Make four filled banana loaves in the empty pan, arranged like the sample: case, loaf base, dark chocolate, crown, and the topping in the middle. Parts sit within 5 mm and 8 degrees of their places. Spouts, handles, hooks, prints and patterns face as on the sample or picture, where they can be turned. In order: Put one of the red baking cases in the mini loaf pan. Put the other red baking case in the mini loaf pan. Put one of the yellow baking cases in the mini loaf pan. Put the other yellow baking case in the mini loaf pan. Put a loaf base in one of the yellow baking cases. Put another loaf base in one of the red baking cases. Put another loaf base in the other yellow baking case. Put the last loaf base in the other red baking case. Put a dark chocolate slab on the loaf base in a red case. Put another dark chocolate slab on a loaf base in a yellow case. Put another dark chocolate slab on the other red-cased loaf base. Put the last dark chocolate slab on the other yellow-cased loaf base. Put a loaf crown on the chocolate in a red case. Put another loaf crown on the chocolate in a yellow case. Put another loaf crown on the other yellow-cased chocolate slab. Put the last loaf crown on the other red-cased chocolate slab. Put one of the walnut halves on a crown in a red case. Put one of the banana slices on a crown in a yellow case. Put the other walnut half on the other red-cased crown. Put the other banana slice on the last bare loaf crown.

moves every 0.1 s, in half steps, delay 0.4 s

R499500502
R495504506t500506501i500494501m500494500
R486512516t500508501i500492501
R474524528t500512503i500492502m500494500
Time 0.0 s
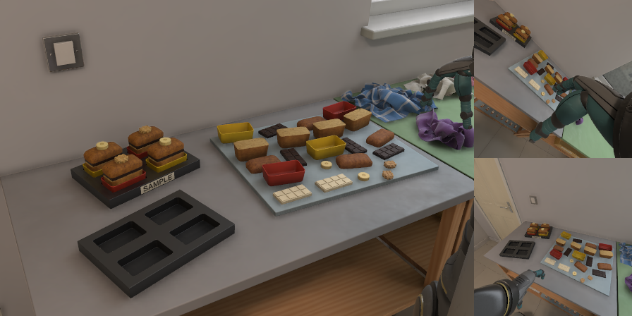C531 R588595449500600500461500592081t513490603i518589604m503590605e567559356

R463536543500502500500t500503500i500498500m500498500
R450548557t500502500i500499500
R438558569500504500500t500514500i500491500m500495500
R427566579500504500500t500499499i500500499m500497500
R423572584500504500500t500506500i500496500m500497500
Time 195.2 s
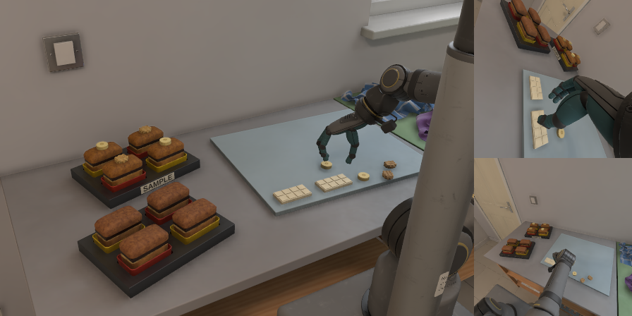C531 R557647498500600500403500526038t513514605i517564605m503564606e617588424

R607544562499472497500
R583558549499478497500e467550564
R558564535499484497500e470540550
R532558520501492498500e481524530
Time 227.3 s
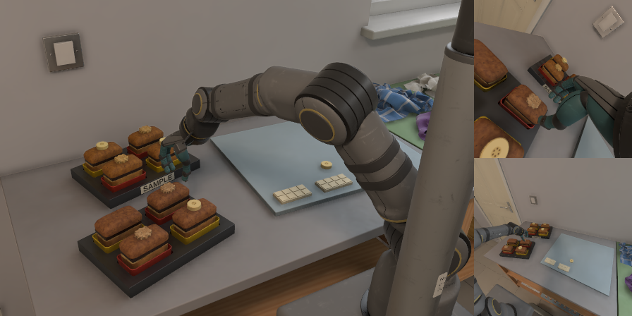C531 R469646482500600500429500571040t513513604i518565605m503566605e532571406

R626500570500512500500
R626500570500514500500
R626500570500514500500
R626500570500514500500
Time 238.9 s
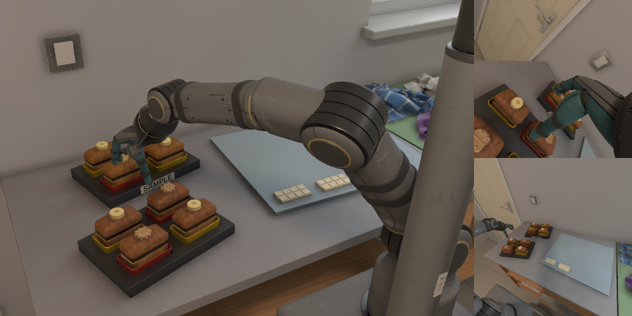C531 R451629460495599510425490565081t512490603i518587605m503589606e535569391

R517496510
hold
hold
hold
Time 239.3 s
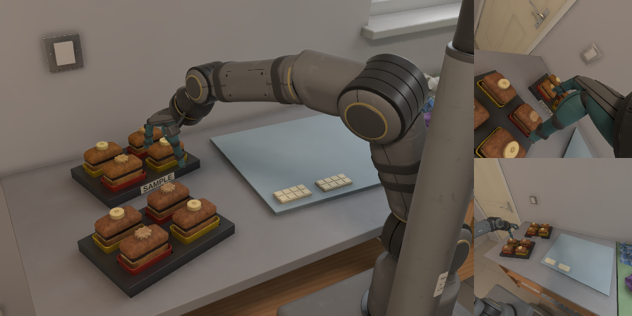C531 R464626466495599510425490565081t512489603i517585605m503590606e544565394

hold
hold
hold
hold
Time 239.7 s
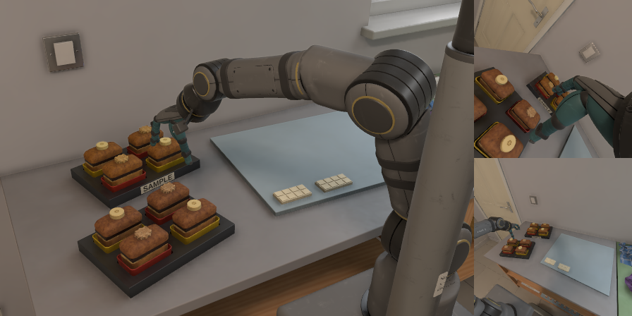C531 R465625467496599510425490565081t512489603i517585605m503590606e544564395

hold
hold
hold
hold
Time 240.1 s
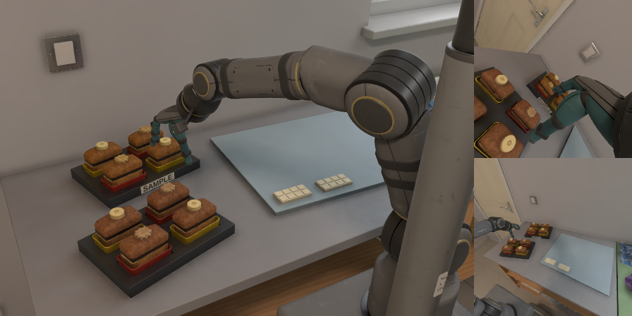C531 R465625467496599510425491565081t512489603i517585605m503590606e544564395

hold
hold
hold
hold
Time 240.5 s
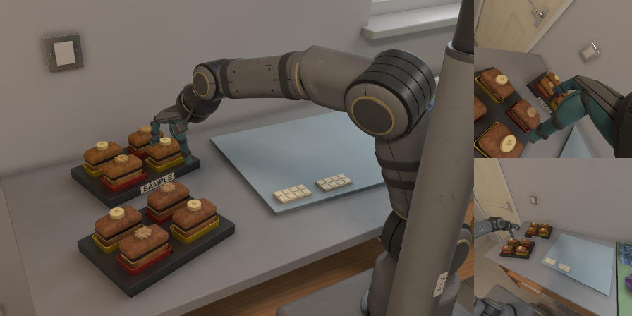C531 R465625467496599510425491565081t512489603i517585605m503590606e544564395

done
